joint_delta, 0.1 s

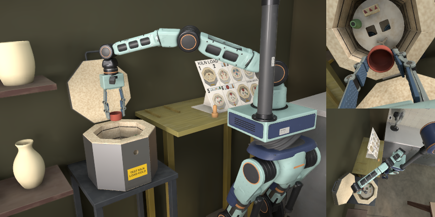R joints -63 61 -17 42 15 78 50, 402 566 1000, 0 -1 -100, -3 100 -1, 57. Torso joints 397. Base. Camera -823 891 1370, 87 -40 -28, -43 -90 -5

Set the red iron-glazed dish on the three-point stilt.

R497528506503503464505491 B500500500
